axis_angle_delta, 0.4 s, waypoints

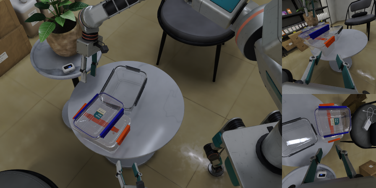R 785 -438 295, 20 26 -95, 63 71 32, 55. L 684 -56 138, 5 -94 -35, -89 12 -45, 60. Camera 708 364 1214, -11 -58 -81, -98 19 0

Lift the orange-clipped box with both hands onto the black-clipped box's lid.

right position: 0.1 0.0 -6.5; rotation: -0.08 -0.99 0.13 1.3
left position: 0.6 0.0 -6.8; rotation: -0.12 -0.99 0.04 1.2
